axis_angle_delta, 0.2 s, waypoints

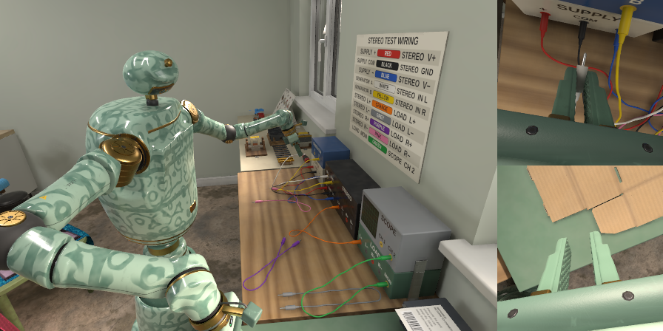R 444 -536 160, 41 0 -91, 0 -100 0, 23. L 546 530 149, 38 7 -92, 17 -98 0, 10. Base. Camera 533 -864 707, -17 90 -41, 99 15 -7

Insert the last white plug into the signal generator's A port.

right position: 0.0 0.0 0.0
left position: 1.9 2.8 -1.1; rotation: 0.26 0.09 0.96 2.6; gripper: 0.0
base: 0.0 0.0 0.0
